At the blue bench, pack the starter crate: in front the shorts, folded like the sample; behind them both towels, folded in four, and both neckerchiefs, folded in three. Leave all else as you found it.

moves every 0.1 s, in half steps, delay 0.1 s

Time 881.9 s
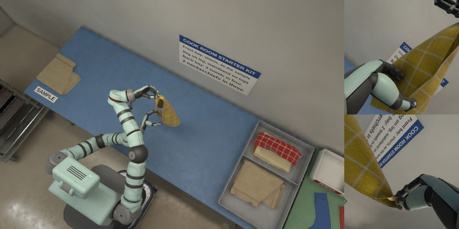C570 R475775374590496456544498590000t513541603i520545606m504535603e452784305 L473828365599500512512500401049t512492604i517430605m503430605e378877343

hold
hold
L498498500
L498498500
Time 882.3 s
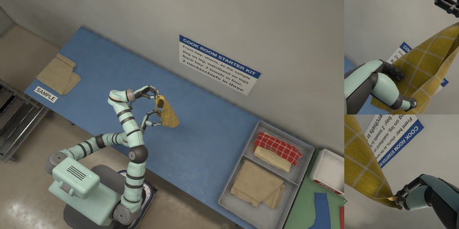C570 R475775374590497456544498590000t513541603i520545606m504535603e452784305 L473828365599500512512500401049t512492604i517430605m503430605e378877343

hold
hold
hold
hold
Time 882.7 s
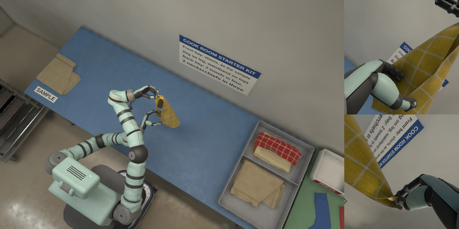C570 R475775374590496456544498590000t513541603i520545606m504535603e452784305 L473828365599500512512500401049t512492604i517430605m503430605e378877343

hold
hold
hold
hold
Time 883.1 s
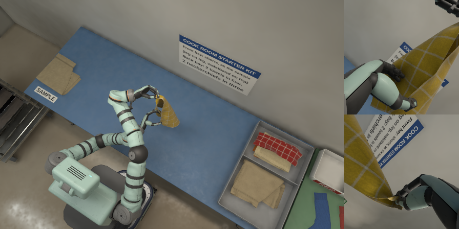C570 R475775374590496456544498590000t513541603i520545606m504535603e452784305 L473828365599500512512500401049t512492604i517430605m503430605e378877343

hold
hold
L507500495500504500500t500497500i500503500m500503500
L513502492500510500500t500495500m500502500
L518508489500518500500t501484498i500510499m500505499
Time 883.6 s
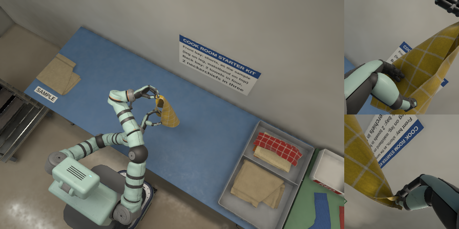C570 R475775374590496456544498590000t513541603i520545606m504535603e452784305 L474828365599500511511500401048t512491604i517431605m503430605e378877343

L521514485500522500500t500498500i500502500m500501500
L516520486500524500500t501491499i500507499m500505500e478492527
L512524488500524500500t501490498i500508499m500507499e471494530
L505524491500520500500t500505500i500496500m500499500
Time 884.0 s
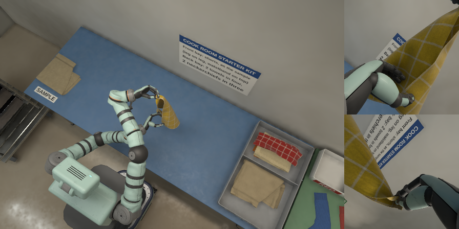C570 R475775374590496456544498590000t513541603i520545606m504535603e452784305 L478832362600500495495499400035t513483604i517437605m503434605e375876347

L501520492500514500500i500493501
hold
L499500496
hold
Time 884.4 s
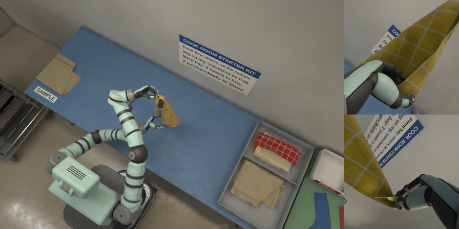C570 R475775374590496456544498590000t513541603i520545606m504535603e452784305 L479836360599500485485499401040t513486604i517434605m503434605e371876350

hold
hold
hold
hold
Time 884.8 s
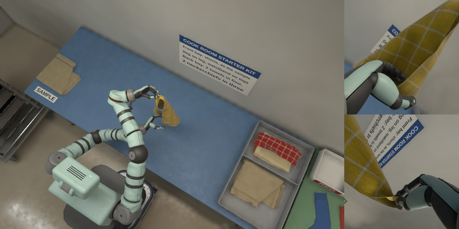C570 R475775374590496456544498590000t513541603i520545606m504535603e452784305 L479836360599500485485499401042t513488604i517433605m503433605e371876350

hold
hold
hold
hold
